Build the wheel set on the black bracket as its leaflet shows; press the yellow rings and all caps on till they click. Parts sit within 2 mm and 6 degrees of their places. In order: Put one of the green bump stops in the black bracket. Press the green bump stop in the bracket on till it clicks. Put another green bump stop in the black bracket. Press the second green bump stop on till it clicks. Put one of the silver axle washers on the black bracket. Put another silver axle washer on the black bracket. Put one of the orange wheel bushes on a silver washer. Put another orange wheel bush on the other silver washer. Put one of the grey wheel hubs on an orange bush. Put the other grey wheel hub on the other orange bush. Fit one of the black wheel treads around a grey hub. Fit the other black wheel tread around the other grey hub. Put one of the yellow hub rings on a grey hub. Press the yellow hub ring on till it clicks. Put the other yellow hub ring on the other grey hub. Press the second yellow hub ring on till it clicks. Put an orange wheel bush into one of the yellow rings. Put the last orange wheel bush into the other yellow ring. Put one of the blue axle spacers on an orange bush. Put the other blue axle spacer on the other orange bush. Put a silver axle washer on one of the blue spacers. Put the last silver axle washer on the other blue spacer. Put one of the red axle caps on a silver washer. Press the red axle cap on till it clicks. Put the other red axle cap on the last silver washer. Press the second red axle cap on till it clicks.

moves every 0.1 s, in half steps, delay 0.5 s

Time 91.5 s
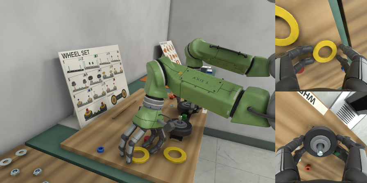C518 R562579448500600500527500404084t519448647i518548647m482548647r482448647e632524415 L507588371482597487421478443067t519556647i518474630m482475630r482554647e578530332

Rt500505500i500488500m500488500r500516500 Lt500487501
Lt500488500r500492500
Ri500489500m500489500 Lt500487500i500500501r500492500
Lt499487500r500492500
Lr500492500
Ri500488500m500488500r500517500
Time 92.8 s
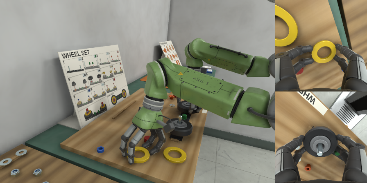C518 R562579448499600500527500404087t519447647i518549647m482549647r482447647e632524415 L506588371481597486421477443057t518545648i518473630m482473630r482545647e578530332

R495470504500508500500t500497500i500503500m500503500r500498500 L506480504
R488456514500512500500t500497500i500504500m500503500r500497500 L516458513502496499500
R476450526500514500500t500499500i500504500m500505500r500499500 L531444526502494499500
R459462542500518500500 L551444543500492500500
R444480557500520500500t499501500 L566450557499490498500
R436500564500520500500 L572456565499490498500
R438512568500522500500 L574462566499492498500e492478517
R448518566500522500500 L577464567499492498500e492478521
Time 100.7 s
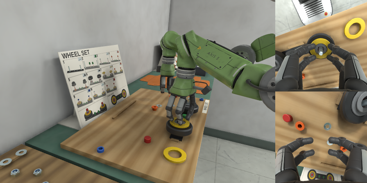C518 R539573475500600500493500400036t518474631i518526630m482526631r482474630e603520432 L542572403500600500431500428032t519525647i518477645m482477645r482525647e577520335

L503526497
L503532497t499499499i500499500m500499500r500498500
L503538497t499498499i500498501m500498500r500497500
Lt498497500m500497501r500496500
L500536496t498496501i500497503m500497502r500495501
Li500497504m500496503r500494501
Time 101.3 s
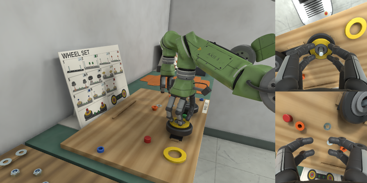C518 R540573475500600500493500400036t518474631i518526630m482526631r482474630e603520432 L542572403499600500431500428033t519525647i518476646m482476646r482526647e577521335

hold
R496498502 L503532497
R496486495 L503514497
R497474484502502499500 L503492497e501504497
R497468453e514498481 L501476497t502504500i500501499m500501499r500502500
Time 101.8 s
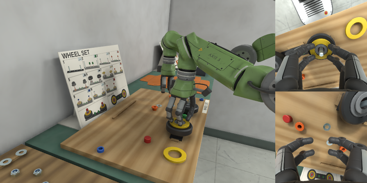C518 R540573475500600500493500400036t518474631i518526630m482526631r482474630e603520432 L542573403499600500431499428033t518524646i518475645m482476646r482525646e577521335

R497468423504500500500e523496473 L495462493t502503500i500503497m500503498e499496503
R497478403506498499500 L483454475i500502498r500504500
R498490394506500499500 L467454458m500500499r500501500
R495500391504500500500 L447470442m500499500
R493502392504500498500 L433488435
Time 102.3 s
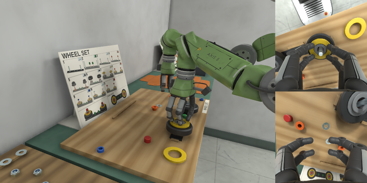C518 R539571474500600501493501400036t518474631i518526630m482526631r482474630e603519431 L542572402500600500431500428032t517522647i518474649m482473648r482521647e577521335

R494502394504500498500 L429506431
R494502394503500501500 L428516429
R494504394503500501500 L429518431
R495502393504500498500 L430520428
R495502393504500498500 L430520428
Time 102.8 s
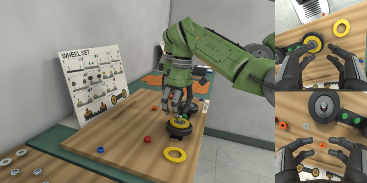C518 R538566449500600506493506400036t518474631i518526630m482526631r482474630e611518424 L535562395500600500431500428033t519525647i518476646m482476646r482525647e577519334

R495502391504500500500 L430520428
R495502391504500498500 L430522428
R495502393504500498500 L431522430
R494504394503500501500 L435518434
R495506393503500501500e459496461 L440516441
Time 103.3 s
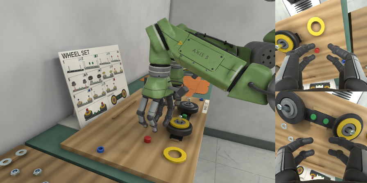C518 R536566421500599512493512401036t518474631i518526630m482526631r482474630e612516421 L515565376501600500431501428033t519525647i518476646m482475646r482525647e576522333

R496516395504500498500e456500454 L454512454e478510501
R496528404504500498500 L472508471
R497528432 L487502486
R501518471 L498500496
R503506497498500501500
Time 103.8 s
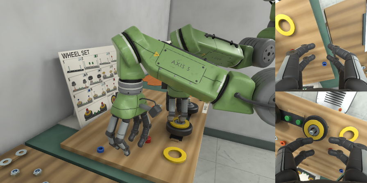C518 R534567392501599517493517402036t518474631i518526630m482526631r482474630e603513415 L496571357501600500431501428033t519525647i518476646m482475646r482525647e568525334

hold
hold
hold
hold
hold
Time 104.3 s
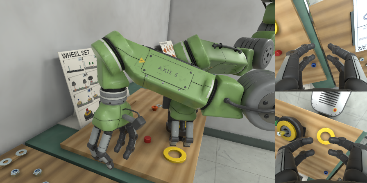C518 R533573372502598520493520402036t518474631i518526630m482526631r482474630e595513405 L489573349500600500431500428033t519525647i518476646m482475646r482525647e563526334

hold
R503498503
hold
hold
R501500502
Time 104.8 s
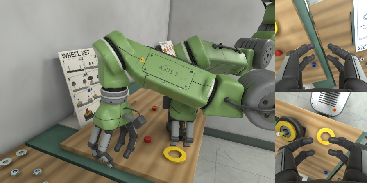C518 R533573372501598520493520402036t518474631i518526630m482526631r482474630e595513405 L489573350500600500431500428033t519525647i518476646m482475646r482525647e563526334

hold
L499498494
L496496480
L492494460
L485492439
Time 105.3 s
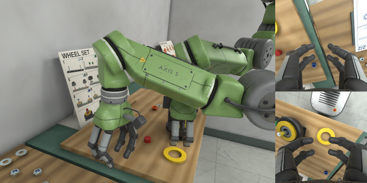C518 R533572372501598520493520402036t518474631i518526630m482526631r482474630e595513405 L489573350500600500431500428033t519525647i518476646m482475646r482525647e563526334

R503504497 L482492427
R501514493503500501500 L481492425
R501526487 L484494437
R498534481504498500500 L487494455
R499536483 L495496474
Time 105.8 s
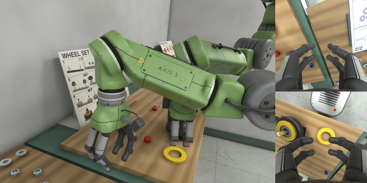C518 R533573372501598520493520402036t518474631i518526630m482526631r482474630e595513405 L488573345500600500431500428033t519525647i518476646m482475646r482525647e562526334

R500530489 L500496489
R503518497
R503506501
hold
R503500501
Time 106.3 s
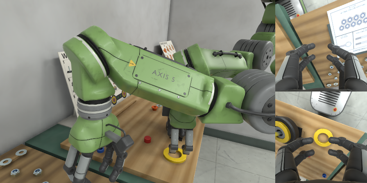C518 R533578370501598522493522403036t518474631i518526630m482526631r482474630e593514403 L483571328500600500431500428033t519525647i518476646m482475646r482525647e558525330

hold
hold
hold
hold
hold
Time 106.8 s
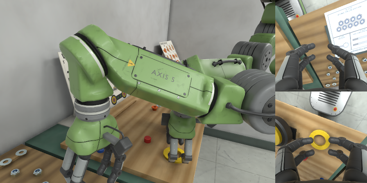C518 R532582368501597523494523403036t518474631i518526630m482526631r482474630e592516402 L482571327500600500431500428033t519525647i518476646m482475646r482525647e558525330

hold
L503498503
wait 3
Lt500521500i500474500m500475500r500525499
Lt500524501i500470500m500469500r500530500
Lt500527500i500468500m500468500r500532500
Lt500524499i500476499m500476499r500524499
